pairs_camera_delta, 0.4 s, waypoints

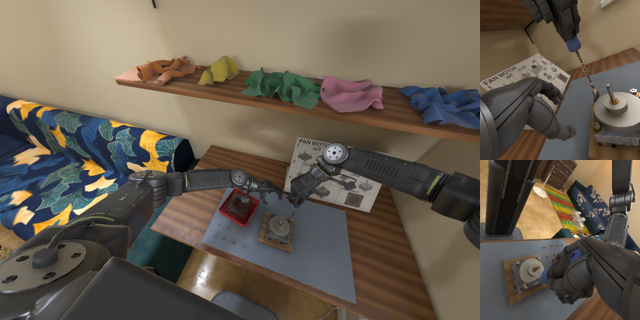R 207 143 566, 2 70 71, -95 24 -21, 23, tips 13 20 105, 21 55 106, 6 55 106, -9 36 47, -18 35 43. L 141 172 690, 39 76 52, -91 40 9, 49, tips 13 -8 104, 20 -70 106, 5 -70 105, -8 -34 55, -18 -33 50. Base. Camera 755, 0 -70 -71

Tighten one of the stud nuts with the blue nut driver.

R: position x=+2 y=-1 z=+4 rotation rx=+0.5 ry=+36.2 rz=+37.1 grip=-15 thumb thumb_x=+2 thumb_y=+12 thumb_z=-2 index index_x=-1 index_y=-8 index_z=-2 middle middle_x=+0 middle_y=-2 middle_z=-1 ring ring_x=+0 ring_y=+0 ring_z=+0 little little_x=+0 little_y=+0 little_z=+0 | L: position x=+1 y=+0 z=+0 rotation rx=+0.0 ry=-0.1 rz=+0.1 grip=+1 thumb thumb_x=+0 thumb_y=+0 thumb_z=+0 index index_x=+0 index_y=+0 index_z=+0 middle middle_x=+0 middle_y=+0 middle_z=+0 ring ring_x=+0 ring_y=+0 ring_z=+0 little little_x=+0 little_y=+0 little_z=+0 | base forward=+0 left=+0 turn_left=+0.0
